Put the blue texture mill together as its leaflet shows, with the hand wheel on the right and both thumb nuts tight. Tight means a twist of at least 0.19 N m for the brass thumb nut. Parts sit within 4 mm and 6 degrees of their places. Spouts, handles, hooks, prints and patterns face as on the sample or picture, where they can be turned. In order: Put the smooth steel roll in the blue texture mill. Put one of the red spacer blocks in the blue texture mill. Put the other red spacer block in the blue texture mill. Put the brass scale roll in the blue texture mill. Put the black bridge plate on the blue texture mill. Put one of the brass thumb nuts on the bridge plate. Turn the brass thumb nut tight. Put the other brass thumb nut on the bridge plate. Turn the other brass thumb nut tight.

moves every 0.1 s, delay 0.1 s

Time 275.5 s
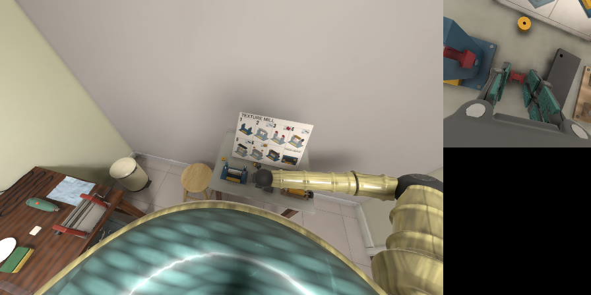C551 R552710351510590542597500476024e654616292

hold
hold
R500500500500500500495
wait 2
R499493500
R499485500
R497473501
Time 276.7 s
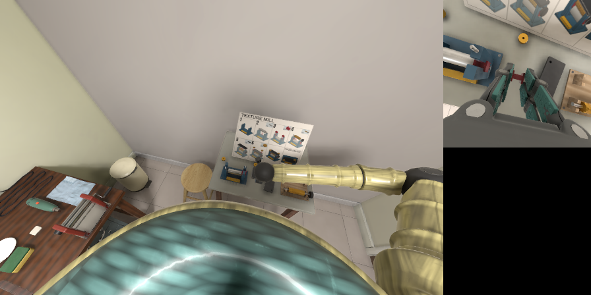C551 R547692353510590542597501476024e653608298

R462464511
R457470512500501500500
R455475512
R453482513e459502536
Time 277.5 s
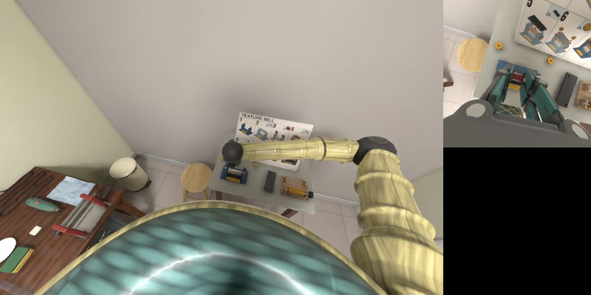C551 R511674362510591541597500475024e622607327

R485523504501500500500
R495520501
R499514500500500500500
R500511500
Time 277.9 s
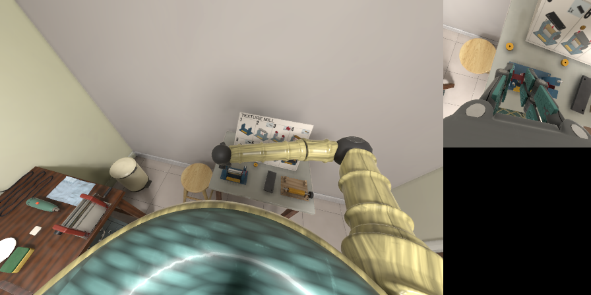C551 R504682364511590542597500475024e617612329

R500510499
R500506499
hold
hold
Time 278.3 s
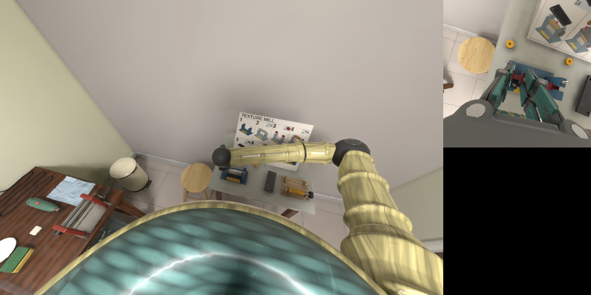C551 R504686364511590541597500475024e617614328

hold
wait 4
R499502500500501501500
R499503501
R500504501
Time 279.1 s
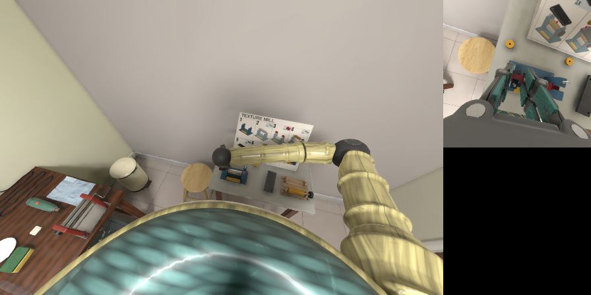C551 R504686364510591541597501474024e617614328

R500505500
R500505499
R500505500
R500505500
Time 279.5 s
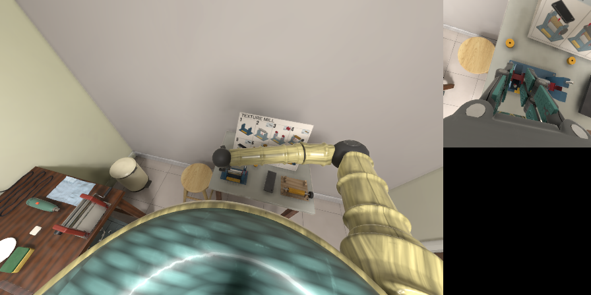C551 R504688364510590541597501474024e617615328

R500505500
R499505500
R499505500
R500505499
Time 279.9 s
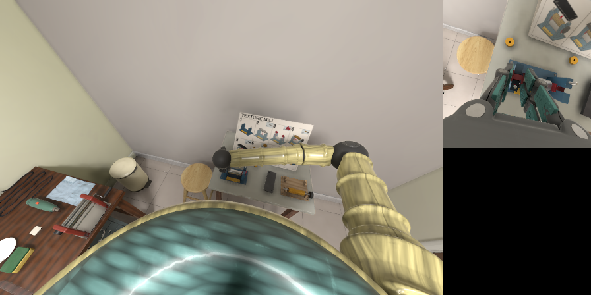C551 R504691364510591541596501474024e616616327

R500505499
R500505500
R500505500
R500505500
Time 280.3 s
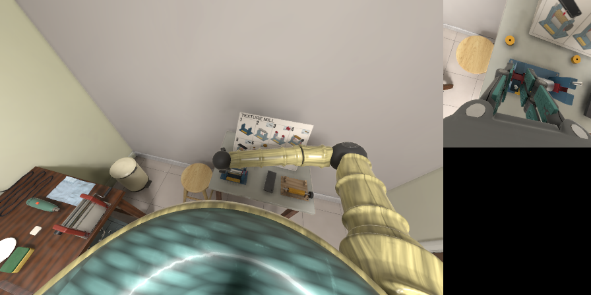C551 R504693364510591541596501474024e616618327

R500505500
R499505500
R499505500
R500505500
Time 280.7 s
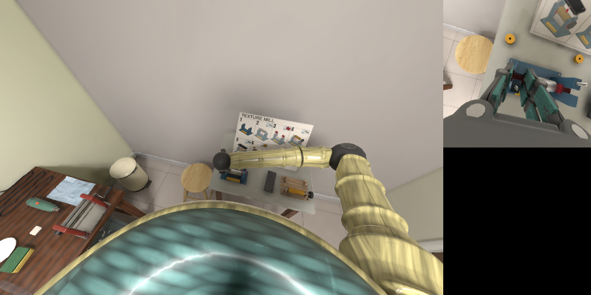C551 R504695364510591541597501474024e616619327

R500505500
R500505500
R500505500
R500505499
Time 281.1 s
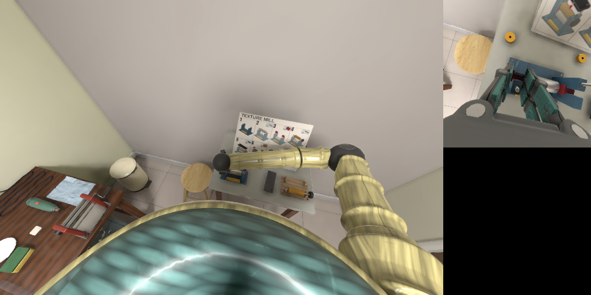C551 R504698364510591541596501474024e616620327

R500504499
hold
hold
R500500500
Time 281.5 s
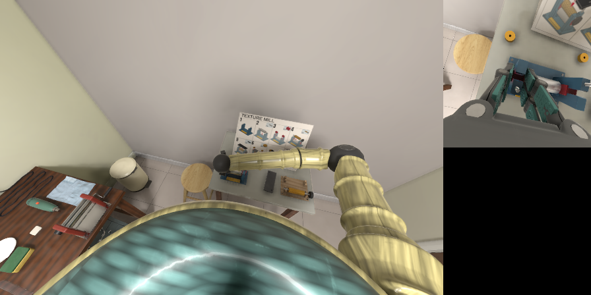C551 R505699364510590542597501474024e616620327

hold
hold
hold
R500500500500500500510
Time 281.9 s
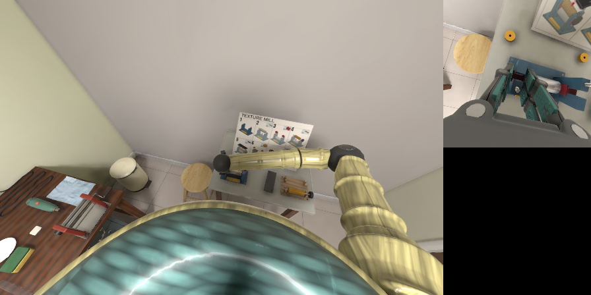C551 R505699364510591541597501474024e616620326

hold
hold
hold
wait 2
R499494497
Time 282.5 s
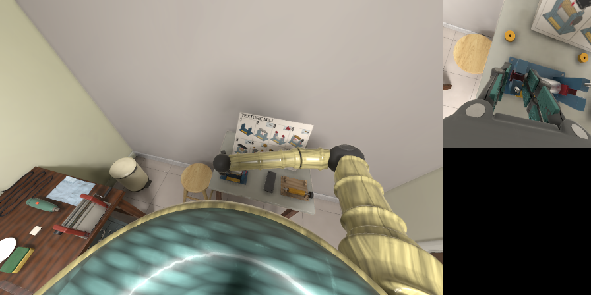C551 R505699364510591541597501474034e616620326

R498486494
R499477489500499500500
R501471485499497499500
R509467481499493496500
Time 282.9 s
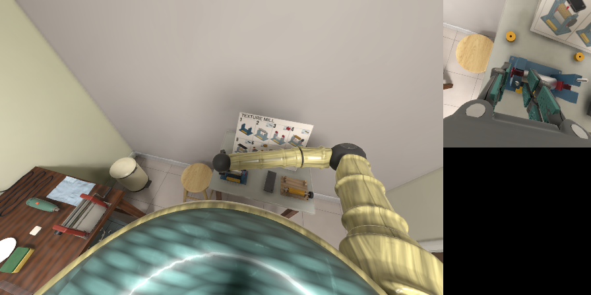C551 R504691361510591541597501475034e617615327

R518468477499488494500
R528473477498485493500
R534479477498483492506e531470487
R538485479498483491500e534472483
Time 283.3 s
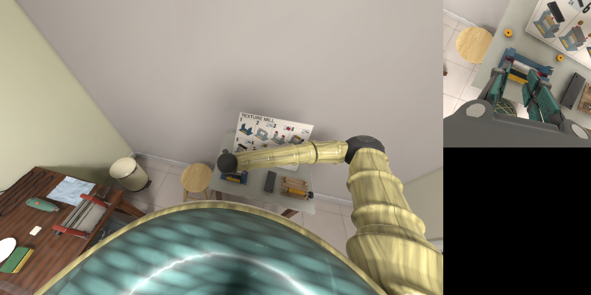C551 R513679351510590542599492494034e628602324

R540490480497483491500e535474479
R542493481497483492500
R543496482498483492500
R544498483498483492500
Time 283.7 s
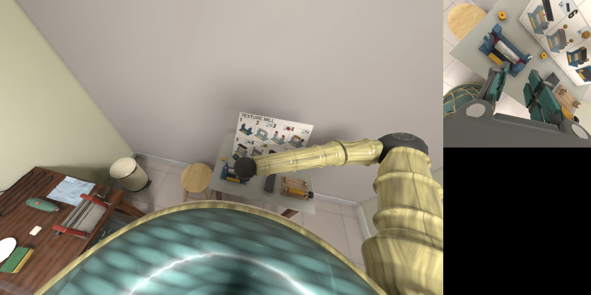C551 R531674342510590542596480520040e644591313

R543500484498483492500
R543502485498483491500
R543503485498483491500e532482461
R543504487497484492500e533483457
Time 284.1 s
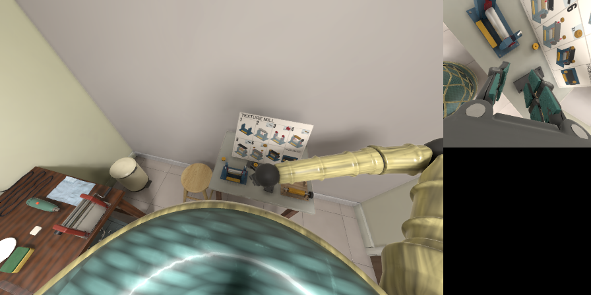C551 R550675336510590543584469544040e659582297

R543506487497484492500e529484457
R544507487498484492500
R543508488498483492500
R542509489498483491500
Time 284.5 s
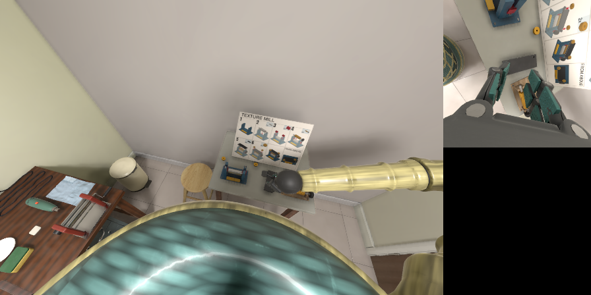C551 R569677330510590543566462564040e671574277

R542511490498483491500
R542513491498484492500
R542515492498484492500
R542519494498484492500e512499459
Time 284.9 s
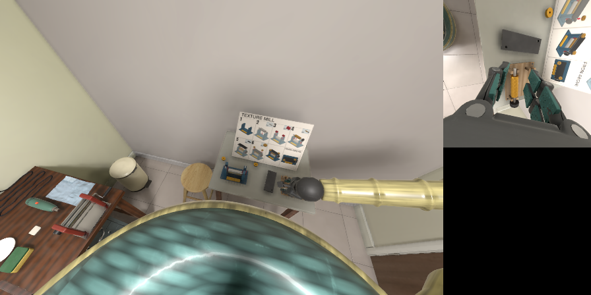C551 R588682326511590543542457580040e678570257

R540522496498486493500
R531524500499491495500
R519523505500496497500
R509520507
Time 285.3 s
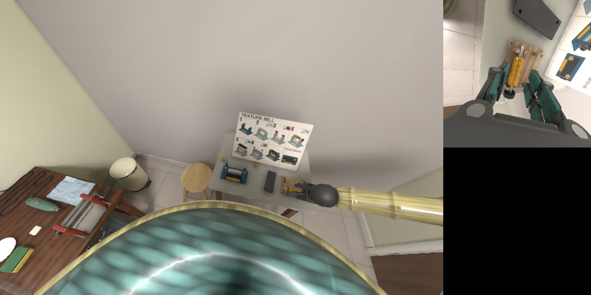C551 R603692325511589543524455586040e680572249

R503515508
R500509504500500500500
R500503501
hold
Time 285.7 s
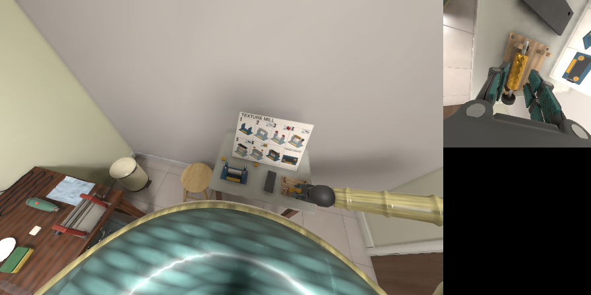C551 R605698327512589543523455586040e679573252

hold
hold
hold
R500505503
R501511506
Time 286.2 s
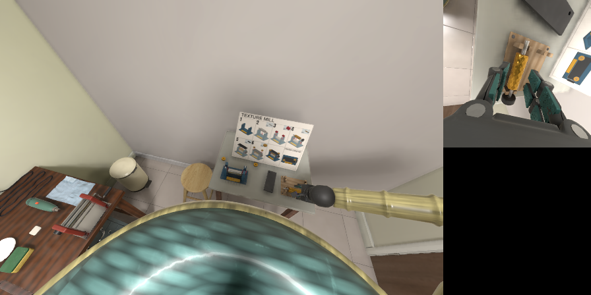C551 R605698327512589543523455586040e679573253

R502515508
R502517508
R501515507
R501511505
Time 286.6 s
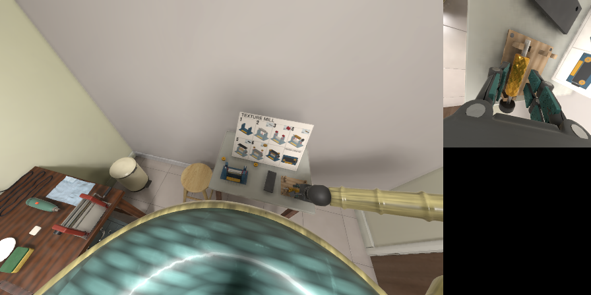C551 R606705331512589543523455586040e678576258

R501506503
hold
hold
R499499500500500500480
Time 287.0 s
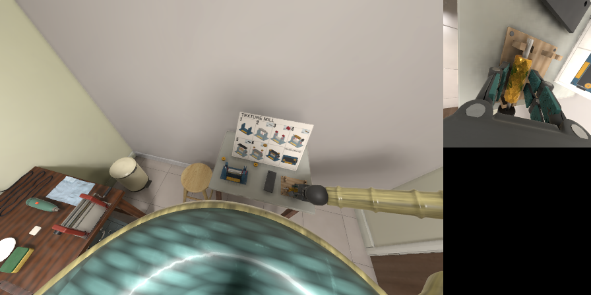C551 R606708332512589543523455586040e677577260

hold
hold
hold
hold
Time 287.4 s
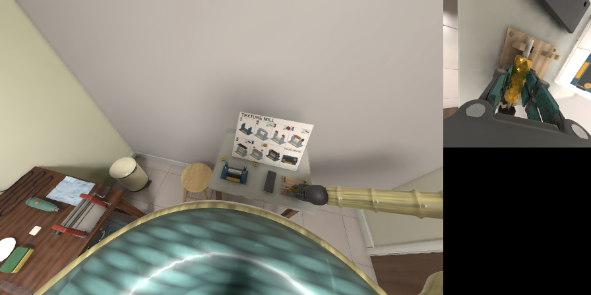C551 R606708332512589543523455586028e677577260

hold
R499493500
R499486500e503494491
R498476500
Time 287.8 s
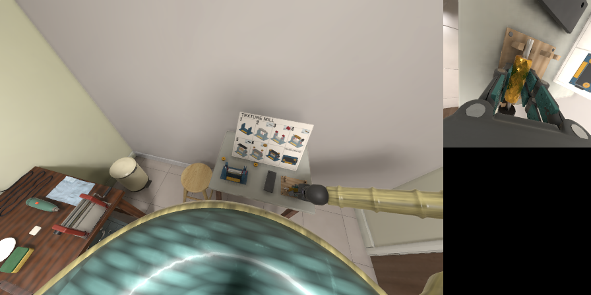C551 R606705332511589543523455586028e678576258

R496468501
R485463505
R472463510
R462468514e488487534
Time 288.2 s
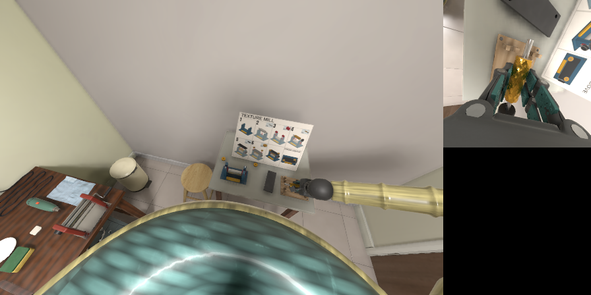C551 R600691334511589543523455586028e677569259

R456473516e484490543
R454479516e479494549
R452483516
R451486517
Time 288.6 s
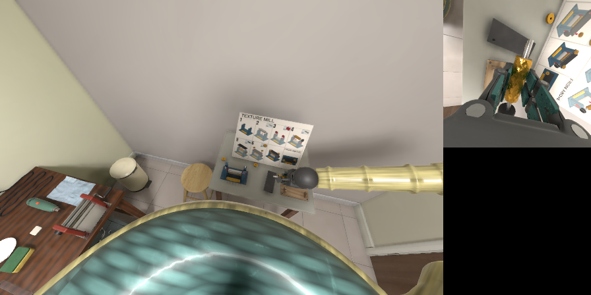C551 R580681341512589543523455586028e669566279

R451488517
R450491517e466500551
R450493517e464502549
R451495517e461503547
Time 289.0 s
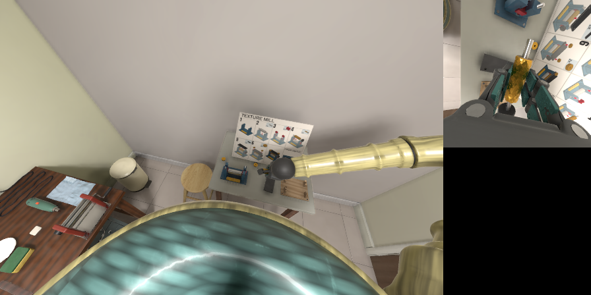C551 R559677348512589543523455586028e654564302

R450497517e458506545
R450500517e457509542
R450501517500500500500e455507540
R451506516e454510537
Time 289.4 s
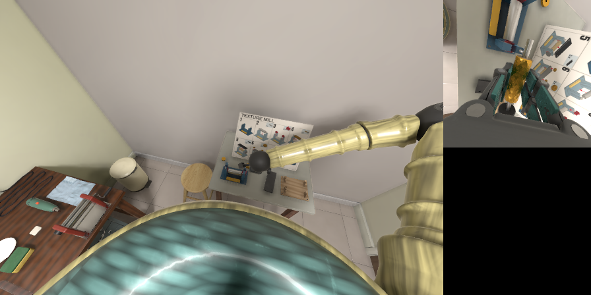C551 R537677356512590543523456587028e636567321

R453510516e455514533
R461516513e464519525
R470520510e472521518
R484520505
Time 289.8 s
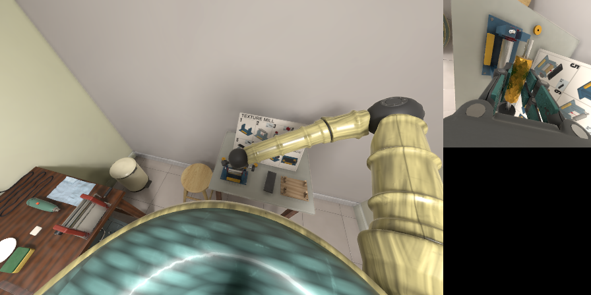C551 R520684361512590542524456587028e619575333

R495516502
R500510500
hold
hold
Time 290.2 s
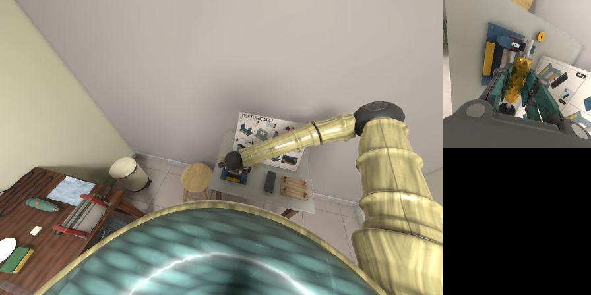C551 R518689362511590543524456587028e617579335

hold
R500503499
R500507499
R500510500
R500511500
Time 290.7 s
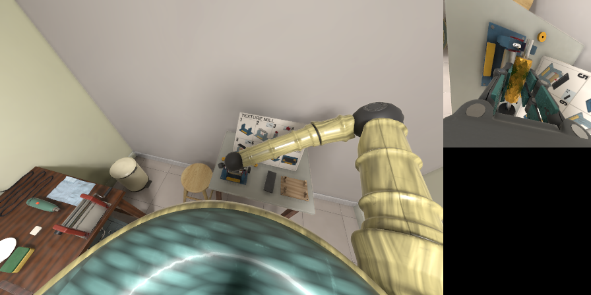C551 R518691362511590543524456586028e617580335

R500512499
R500513499
R500511499
R500508500
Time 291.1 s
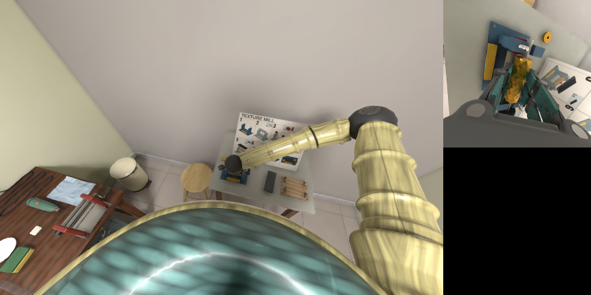C551 R518697362511590543524456587028e616584335

hold
hold
hold
hold
R499501500500500500510
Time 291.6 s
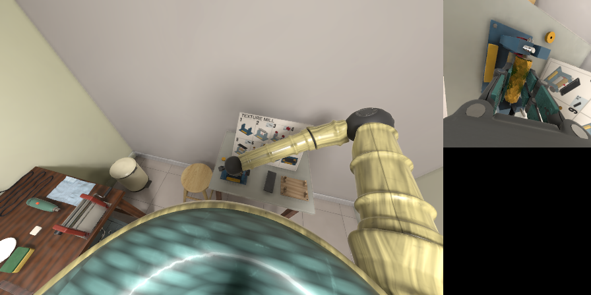C551 R518698362511590543524456586028e615585335

hold
hold
hold
hold
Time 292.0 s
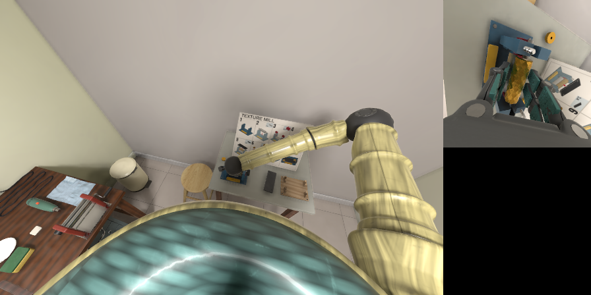C551 R518699362511590543524456586038e615585335

R500499499
hold
hold
hold
R499494497
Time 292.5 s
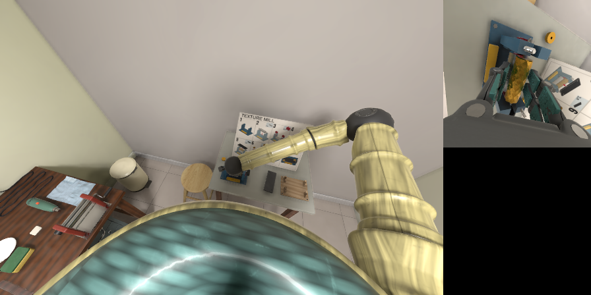C551 R518698362511590543524456586038e615585335

R499488494
R500482491499499499500e505491498
R502479490499497499500e505487497
R508481491498493498500e509478496
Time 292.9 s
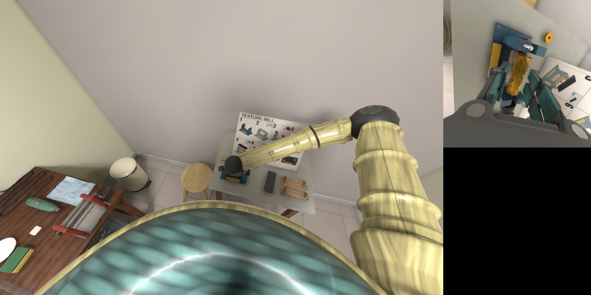C551 R518691358511590543521456587038e617580334

R515486492496489496500e512476493
R520491494495486495500
R522493495495484495500
R524495495495484494500
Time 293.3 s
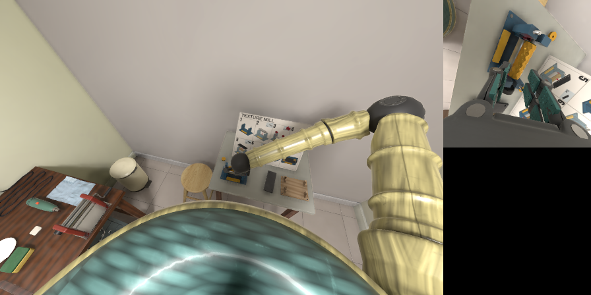C551 R526687355509592539500461592038e623569331

R523495496495484494500
R523497496495484495500
R524499496495483496531
R524499497494483496500e513480487
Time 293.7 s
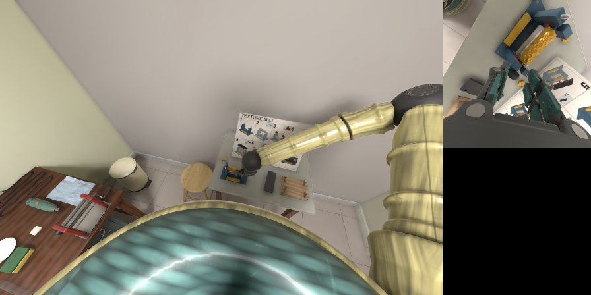C551 R537685354507594535474468591042e629559326

R524499497494484496500
R523500497494484496500
R523502497494484496500
R522502498494484496500
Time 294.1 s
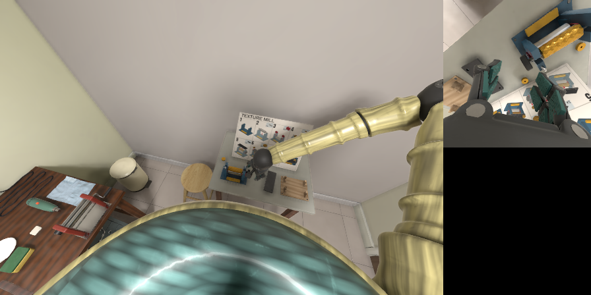C551 R547686352505596528450478584069e633550321

R523502498493484497500
R522503498492484498500e501481493
R522503497492484498500e500482494
R522504497492483498500e497483496
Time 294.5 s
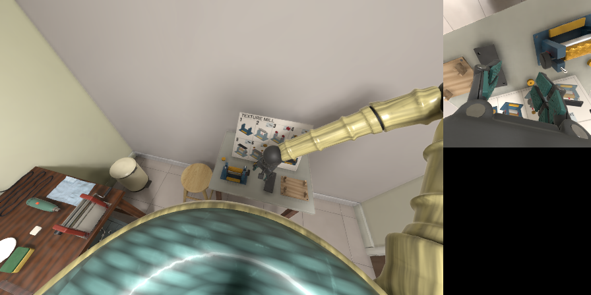C551 R557687351503598518430489571069e634542317

R521506498492483498500e495484499
R520507498493484499500e494487500
R520508498493484500500e495490500
R519510498493485500500e496495501
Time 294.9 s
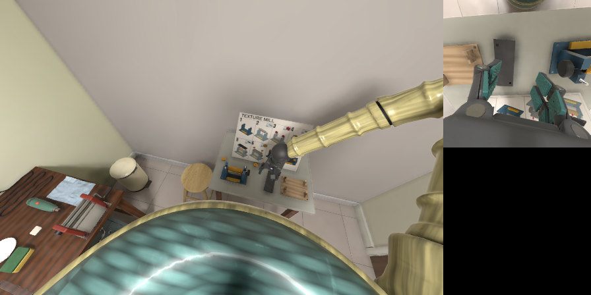C551 R566691350501600508415497552069e632536317

R517512499494486500500
R513516499496490500500
R509519499497494500500
R504518499
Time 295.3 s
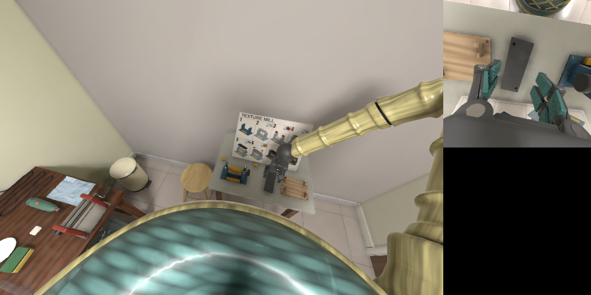C551 R572697350500600501408499538069e631539318

R501515500
R499510500
hold
hold
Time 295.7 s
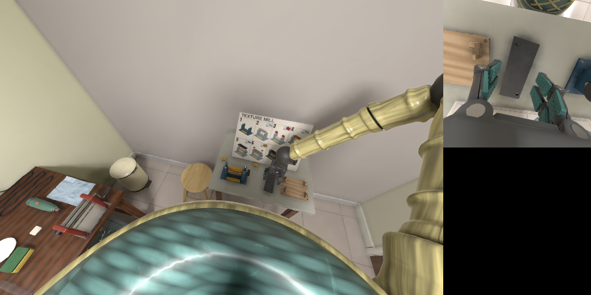C551 R572702350500600500407500538069e631542320

hold
R500505499
R500510499
R500515500
R500517501
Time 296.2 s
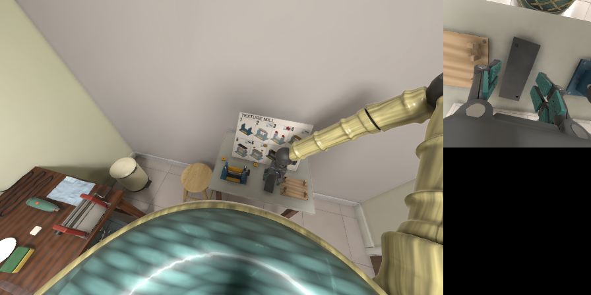C551 R572705349500600500407500538069e630546322

R500515500
R499511499
R499505500
R500502500
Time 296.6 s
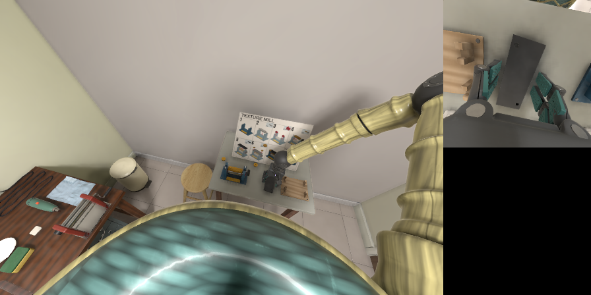C551 R572711349500600500407500538069e629550323

R500500500
R500500500500500500476
hold
hold
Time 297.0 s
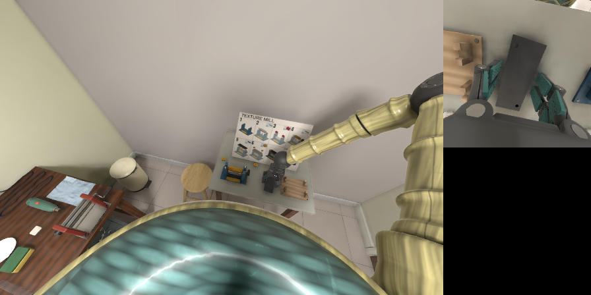C551 R572711350500600500407499538061e629550323

hold
hold
R499499500500500500492
hold
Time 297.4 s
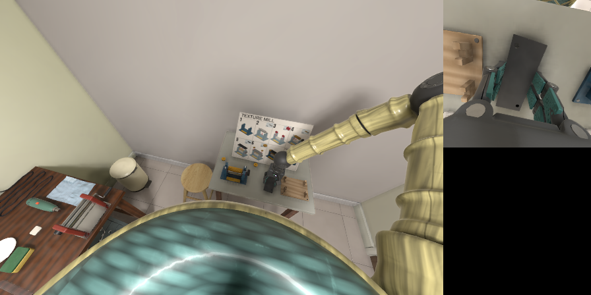C551 R572711350500600500407500538052e629550323

hold
hold
R500493499
R500486500
R498478500501503500500
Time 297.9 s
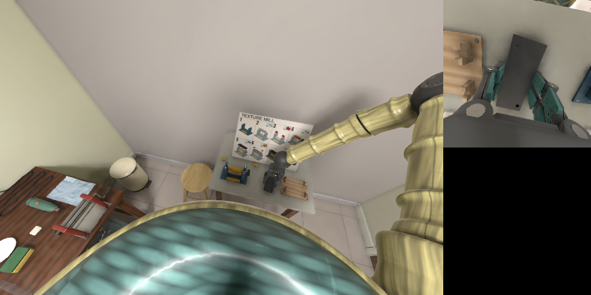C551 R572709349500600500407499538052e630548322

R496472501503507500500e510482487
R494472501506510500500
R491476502508513501500
R489479503509515502500
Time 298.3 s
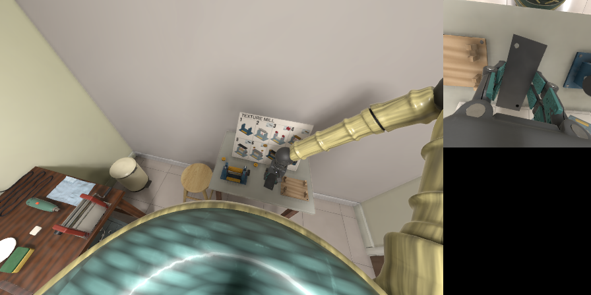C551 R571698350500600507412496548052e634542317

R487480504509515503500
R485481504510515503500
R483482504510515503500
R481483505509515504500
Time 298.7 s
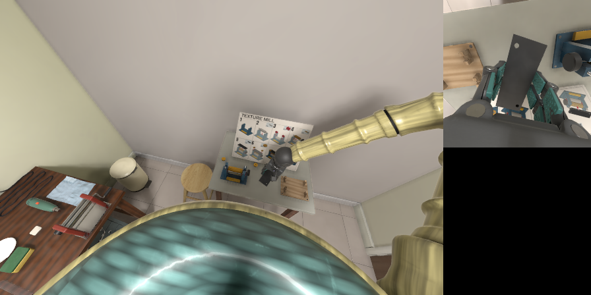C551 R565690352499598522426485566052e642544311

R480484506508515505500
R478485506507515505500e508517497
R476486506505516506500e503518501
R475487505502517506500
